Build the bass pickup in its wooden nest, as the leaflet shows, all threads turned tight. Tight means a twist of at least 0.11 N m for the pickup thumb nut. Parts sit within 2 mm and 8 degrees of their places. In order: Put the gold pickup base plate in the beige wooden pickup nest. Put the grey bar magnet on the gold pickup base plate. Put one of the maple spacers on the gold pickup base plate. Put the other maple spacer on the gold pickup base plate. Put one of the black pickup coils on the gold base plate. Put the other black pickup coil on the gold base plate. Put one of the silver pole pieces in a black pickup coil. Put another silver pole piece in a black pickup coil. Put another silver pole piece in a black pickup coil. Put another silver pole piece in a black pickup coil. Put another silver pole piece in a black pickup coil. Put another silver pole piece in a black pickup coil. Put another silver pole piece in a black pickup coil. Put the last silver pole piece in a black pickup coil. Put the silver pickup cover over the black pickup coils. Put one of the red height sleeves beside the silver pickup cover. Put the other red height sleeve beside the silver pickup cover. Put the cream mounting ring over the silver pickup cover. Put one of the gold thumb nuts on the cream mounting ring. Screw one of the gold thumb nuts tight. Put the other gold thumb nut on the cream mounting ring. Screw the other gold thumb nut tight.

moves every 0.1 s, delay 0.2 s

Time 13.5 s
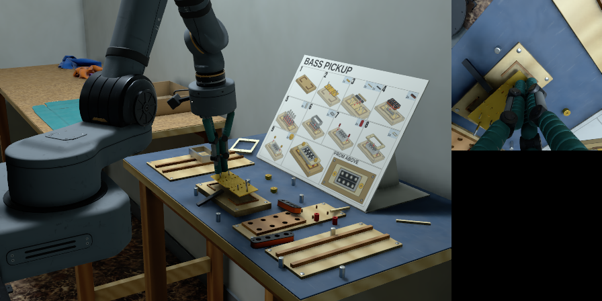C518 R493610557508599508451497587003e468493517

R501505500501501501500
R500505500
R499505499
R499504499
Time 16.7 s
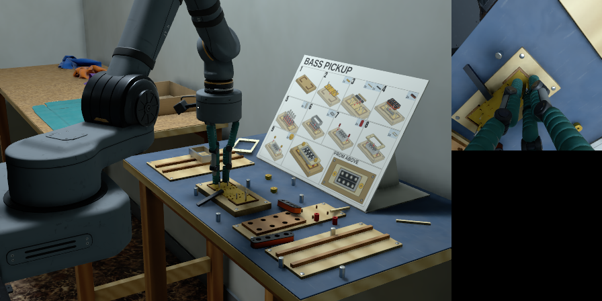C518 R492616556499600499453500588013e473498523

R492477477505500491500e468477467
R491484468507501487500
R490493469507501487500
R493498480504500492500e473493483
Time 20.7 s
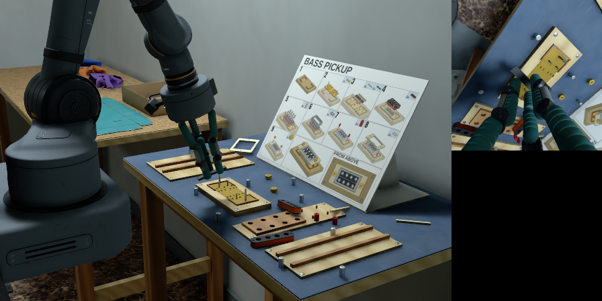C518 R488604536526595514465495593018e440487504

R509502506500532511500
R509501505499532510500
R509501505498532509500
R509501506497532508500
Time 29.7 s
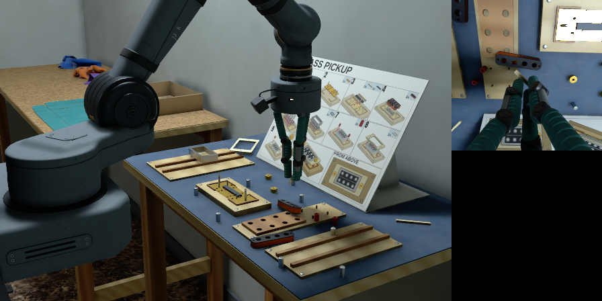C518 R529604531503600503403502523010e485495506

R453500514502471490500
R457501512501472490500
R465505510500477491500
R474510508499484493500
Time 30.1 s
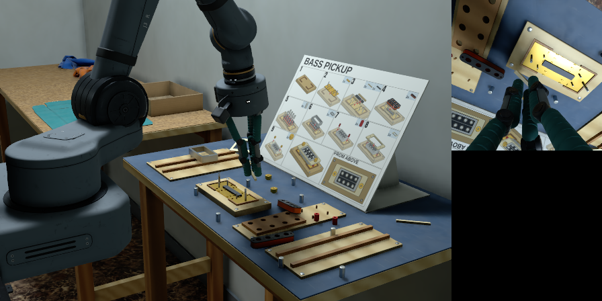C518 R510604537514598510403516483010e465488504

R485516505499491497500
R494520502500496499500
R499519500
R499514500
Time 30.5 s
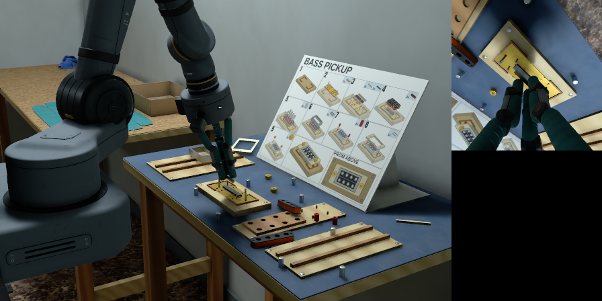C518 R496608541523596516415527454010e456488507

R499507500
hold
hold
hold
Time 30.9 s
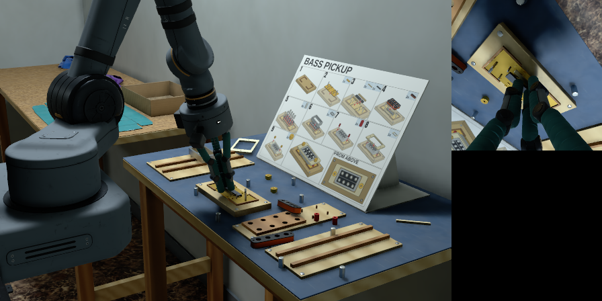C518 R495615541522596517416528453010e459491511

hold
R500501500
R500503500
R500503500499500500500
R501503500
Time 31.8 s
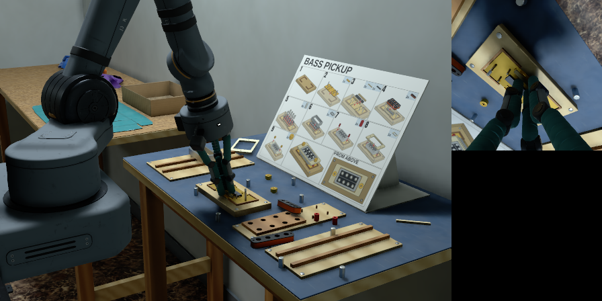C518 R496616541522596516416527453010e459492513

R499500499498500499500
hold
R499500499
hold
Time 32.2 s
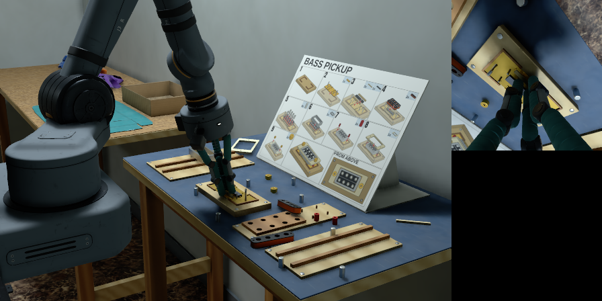C518 R496616541523596514416527453010e457493513

R500501500499500501500
R500501500498500502500
R500501500498500503500
R500501500498500503500
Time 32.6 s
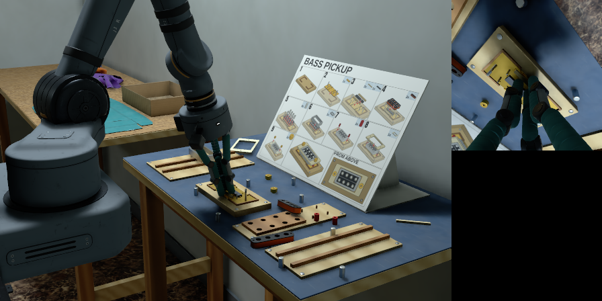C518 R495616540523597513416526453010e457493513

R501501500498500504500
R500501500499500504500
R501501501499500503500
R500501501499500502500
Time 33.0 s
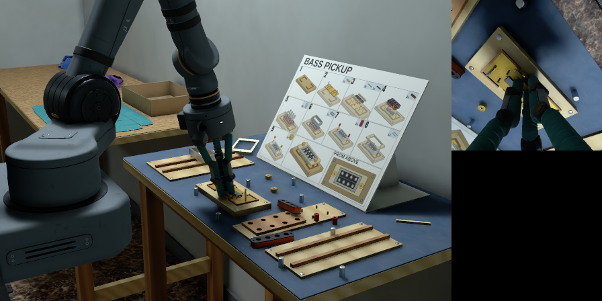C518 R496616540519598510415521452010e461493514

hold
hold
R500501500500500500510
R500501500500500501509
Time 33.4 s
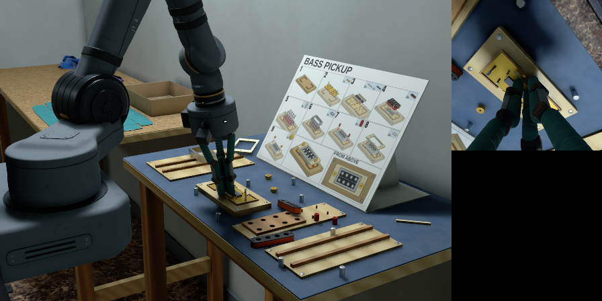C518 R496617541515599508414517452010e463493515

hold
hold
R500499501
R500492501
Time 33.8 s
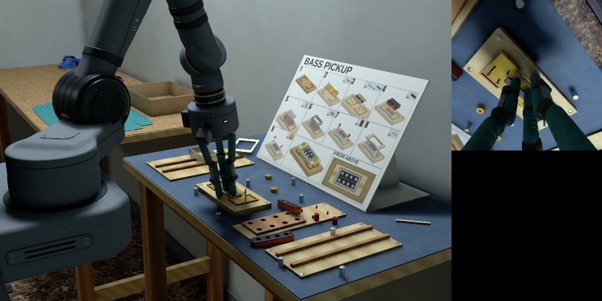C518 R496616541514599508414516452018e463493514

R502484499500501500505
R510475496501506500500
R519472493502513502500
R531482488502522504500
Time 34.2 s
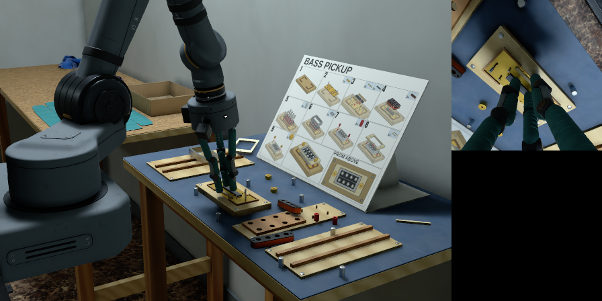C518 R496613541514599508414516453020e461491512

R541495485503529504500
R546501484503532504500
R545501483503532504500
R545501482503532504500
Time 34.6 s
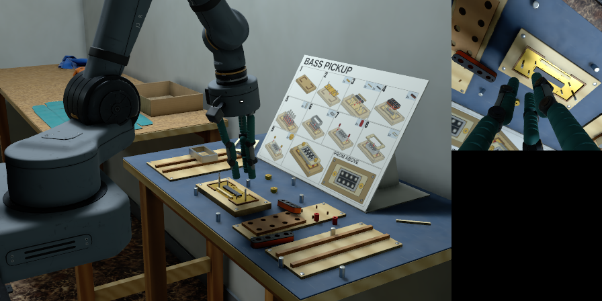C518 R508605536513599507403514482024e466490506

R544501483502531504500
R545500484502532503500
R545500484502532503500
R544500483501532503500
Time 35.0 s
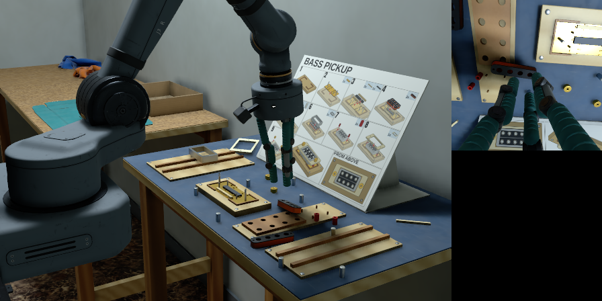C518 R525606529509599506403507524024e481494504

R544501483501531503500
R544501484501531502500
R544501484501532502500
R545500484501532502500
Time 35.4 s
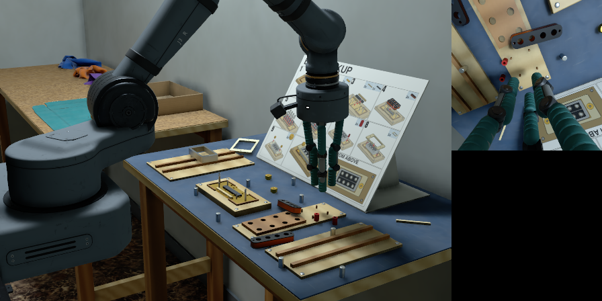C518 R548606521505600504430501571024e497501501

R545500485500532501500
R546501488500532501500
R547501492500531501500
R544501494500528501500
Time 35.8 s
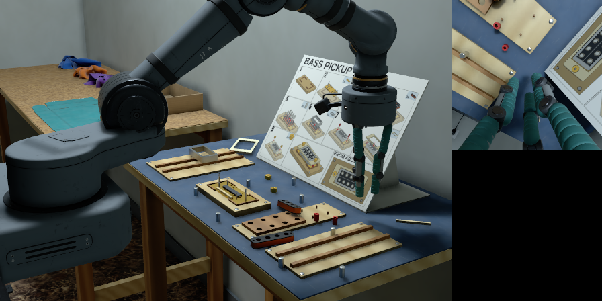C518 R565606515502600503466498594024e512511497

R539503495500525501500
R527510497500517500500
R515519499500509499500
R507518502
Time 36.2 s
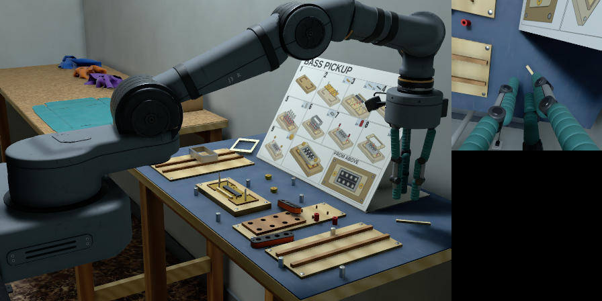C518 R585607511499600500516500599024e530530493

R503513503501501499500
R502507501501500499500
hold
hold
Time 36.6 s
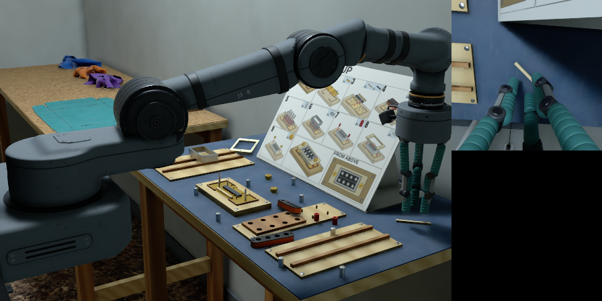C518 R589614511499600500524500597024e533539492

hold
R500507500
R500514500
R500515501499500500500
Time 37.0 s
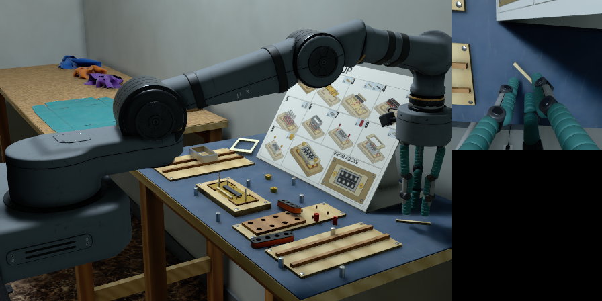C518 R589615511500600501524499597024e533538493

R500511501
R500506501500500500500
hold
hold
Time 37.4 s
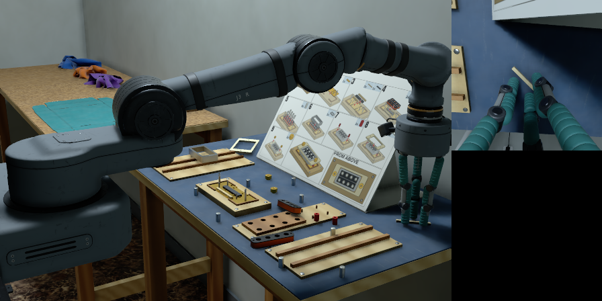C518 R589620511500600500524500597024e533541493

R500500500500500500476
hold
hold
hold
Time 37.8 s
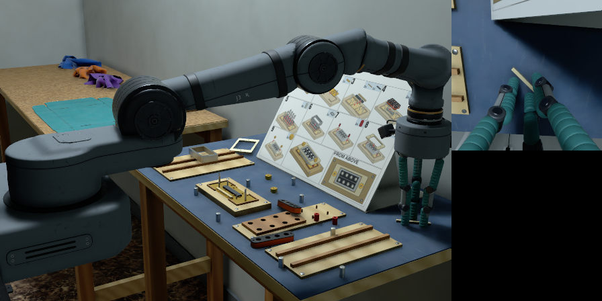C518 R589621511500600500524500597023e533541493

hold
hold
hold
hold
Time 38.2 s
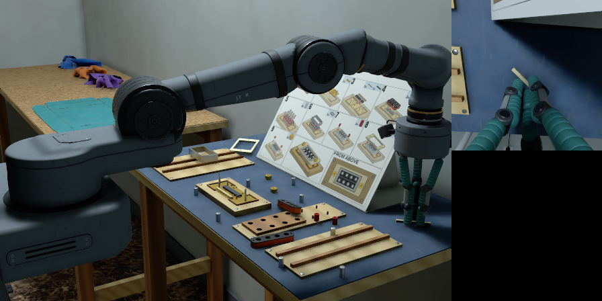C518 R589621511500600500524500597011e533541493

R500498500
R500491500
R499481500
R493469501500502501500
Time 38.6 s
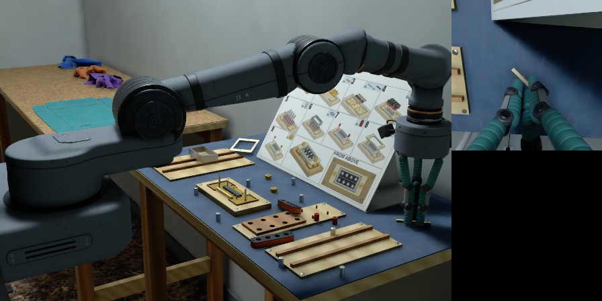C518 R589621511500600500524500597010e533541493

R485463502499504501500
R469473507498508502500
R453488512497511504500
R446497515496513504500
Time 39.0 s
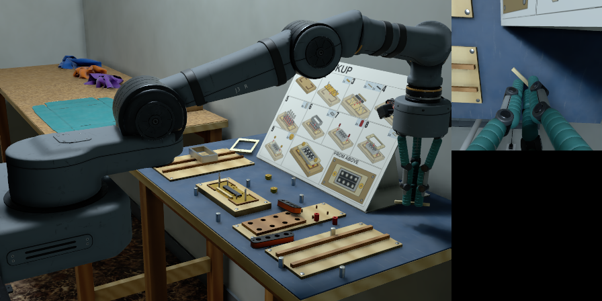C518 R587609511500600500527500596010e530532493

R446499517495514504500
R448500519495514505500
R450500521496513505500
R450500522496513504500
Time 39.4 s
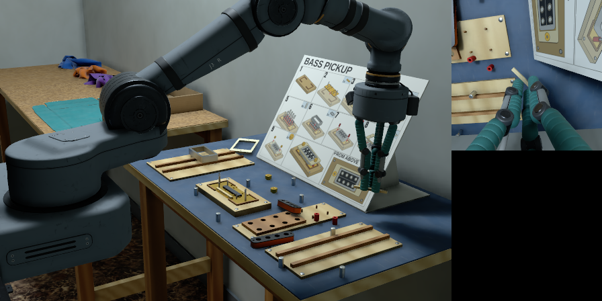C518 R565605518495600497544505589010e515517502

R449499523495514503500
R450499524495514503500
R451500524495513504500
R451500523495513504500
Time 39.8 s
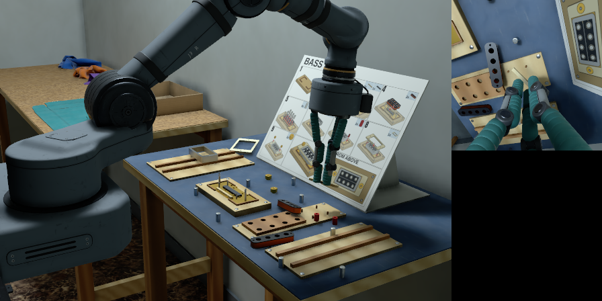C518 R543605527489599492561513578010e502511510

R451499523495513503500
R453498523495513502500
R454500522495513502500
R462504518496510502500
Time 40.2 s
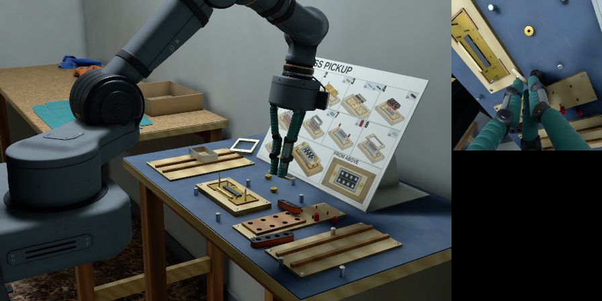C518 R522605538482598488575521563010e490507518

R471508514497508502500
R484515508498505502500
R494520503
R498519501
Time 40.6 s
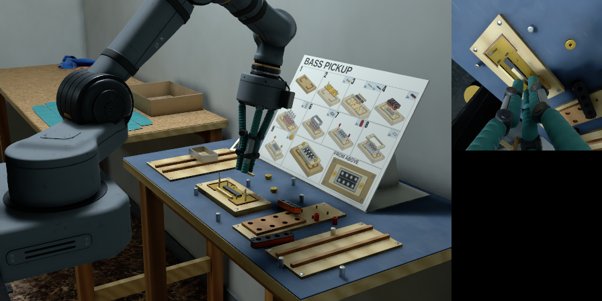C518 R506606545478596485583526550010e481507525

R500515500
R500508500500500499500
hold
hold
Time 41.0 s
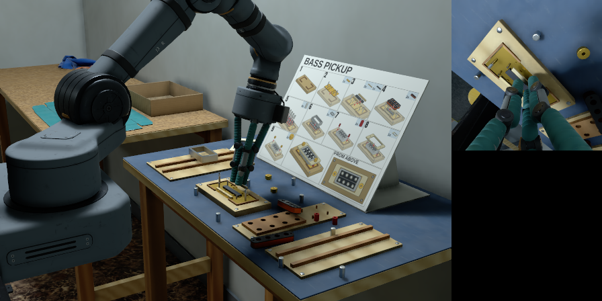C518 R503614547476596484584528547010e482511527

hold
hold
R500502500
R501504499
R501504499
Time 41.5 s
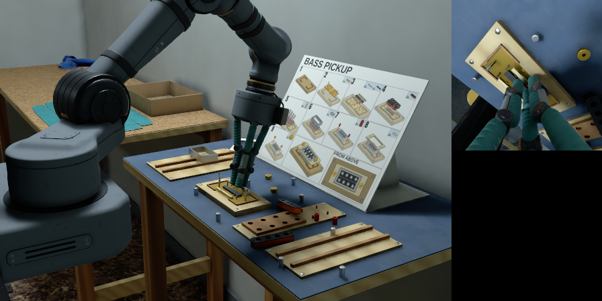C518 R503615547477596484584528547010e482511527

R500502500501501500500
R499501501
hold
R500501501501500500500
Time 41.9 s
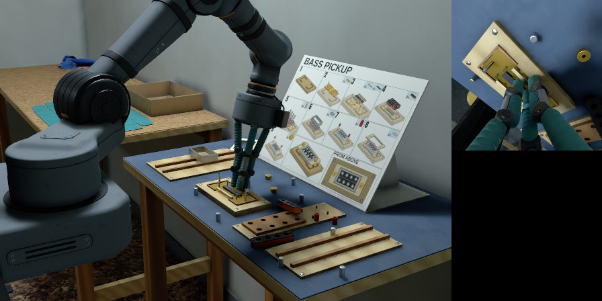C518 R503616546477596484584528546010e483512527

R500501501501500501500
R500500500501500501500
R501500500501500501500
hold
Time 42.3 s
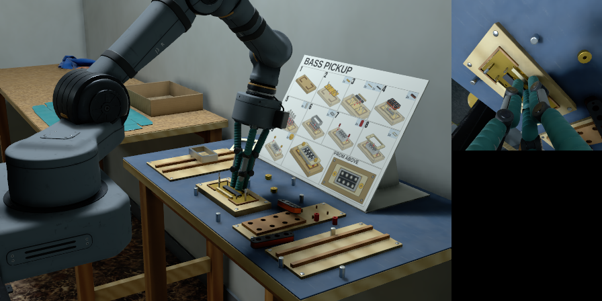C518 R503616547476596486584528546010e483512527

R501500500501500499500
R500500500501500498500
R500500500502500497500
R500501500502500497500
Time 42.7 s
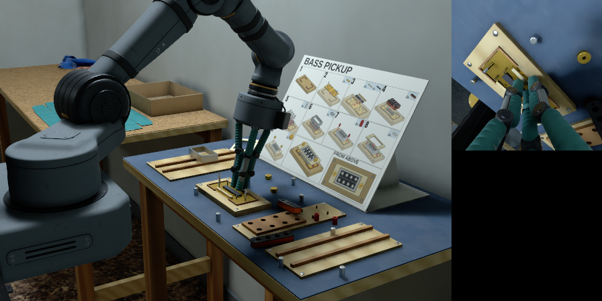C518 R503616547476596487584527547010e483511526

R500501500502500497500
R500501500502500497500
R500501500501500497500
R500501500501500497500
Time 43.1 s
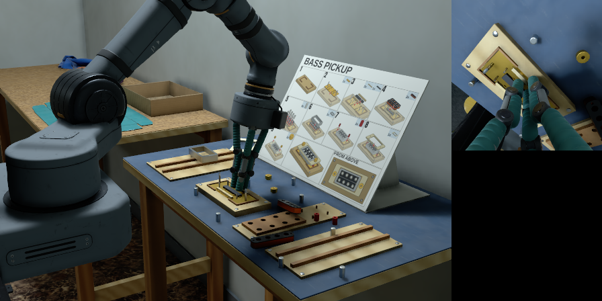C518 R503617547480597490585523547010e480509525

R500501500
hold
R500501500
hold
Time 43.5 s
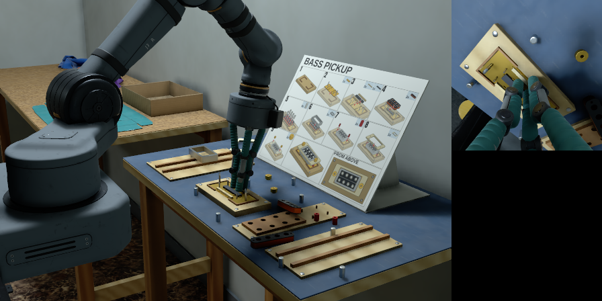C518 R503617547485598492586517548010e478508524

hold
R500501500500500500510
R500501500500500500509
hold
hold
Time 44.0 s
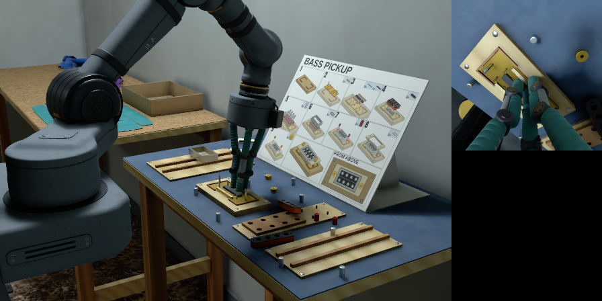C518 R503617547484598492586518548010e478508525

hold
hold
R500497499
R500489499
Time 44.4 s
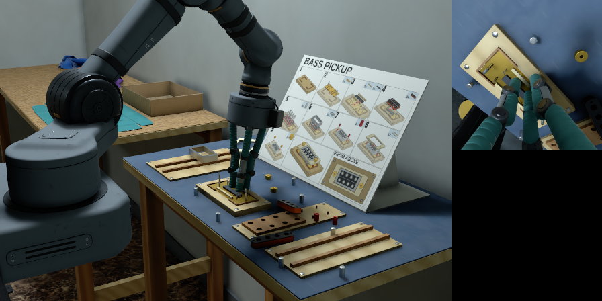C518 R503617547484598492586518548019e478508525

R501479496501496500520
R503471488502491500500
R507475476504483500500
R512489465505475499500
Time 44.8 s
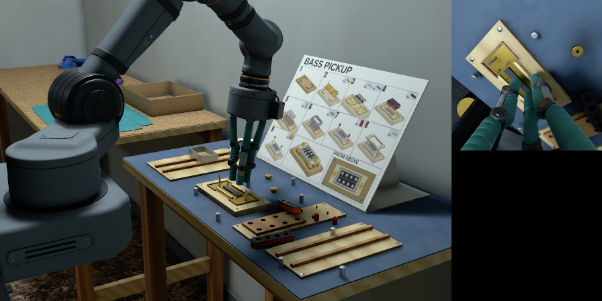C518 R503612546485598492585517550019e476505523

R514498459505470499500
R513501457505469499500
R513501457505469499500
R513501457504468498500
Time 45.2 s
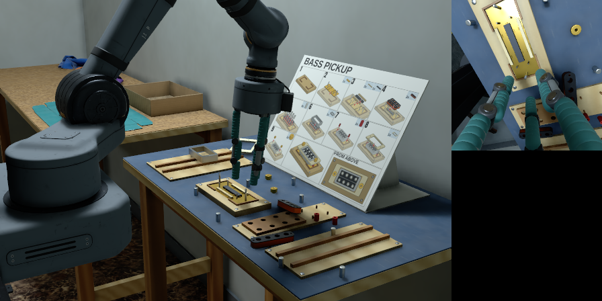C518 R508605530489599495558510581039e475497512

R513501457503468498500
R513500457503468498500
R513500458503469498500
R513501458502469498500
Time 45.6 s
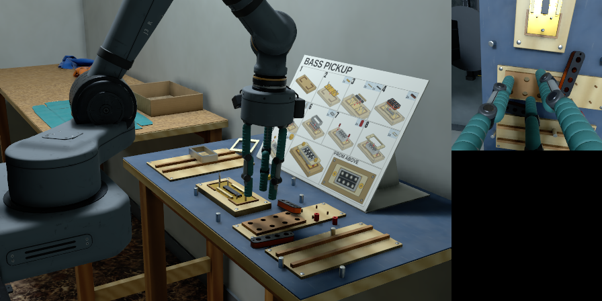C518 R514606511494600498515503599039e476493501

R511503463501473498500
R509507471501478498500
R506510482501486498500
R503511493500494499500
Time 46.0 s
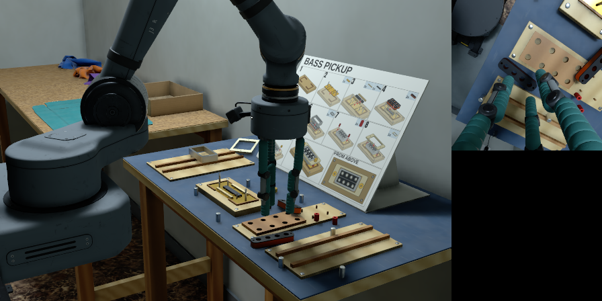C518 R519607494498600501472499596039e479491491

R500509499
hold
hold
hold
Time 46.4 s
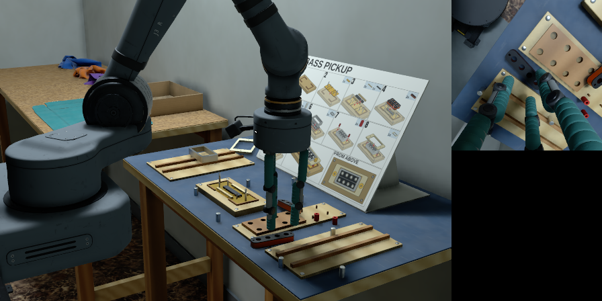C518 R520611491499600501463499593039e483492488

R500505500
R500511501
R501514500500501500500
R500514500
